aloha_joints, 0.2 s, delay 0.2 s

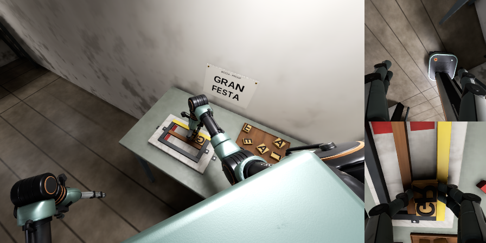R joints 18 6 74 9 -94 54, 508 -268 926, -4 6 -100, 57 -82 -7, 45, tips 0 -31 145, 12 31 146, -12 31 146. L joints -8 12 118 13 -109 96, 363 280 1001, 0 0 -100, 0 -100 0, 126, tips 0 75 145, 12 -74 147, -12 -74 147. Torso joints 924. Base. Camera 120 -30 1676, 53 -24 -81, -41 -91 0
[-0.145, 0.215, 2.064, 0.224, -1.908, 1.677, 1.00, 0.000, 0.075, 0.145, 0.012, -0.074, 0.147, -0.012, -0.074, 0.147, 0.319, 0.099, 1.285, 0.150, -1.645, 0.942, 0.36, 0.000, -0.031, 0.145, 0.012, 0.031, 0.146, -0.012, 0.031, 0.146, 0.924, 0.000, 0.000, 0.000]

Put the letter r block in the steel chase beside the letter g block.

[-0.144, 0.214, 2.063, 0.222, -1.908, 1.676, 1.00, 0.000, 0.075, 0.145, 0.012, -0.074, 0.147, -0.012, -0.074, 0.147, 0.274, 0.072, 1.335, 0.070, -1.610, 0.950, 0.24, 0.000, -0.019, 0.143, 0.012, 0.021, 0.145, -0.012, 0.020, 0.144, 0.924, 0.000, 0.000, 0.000]
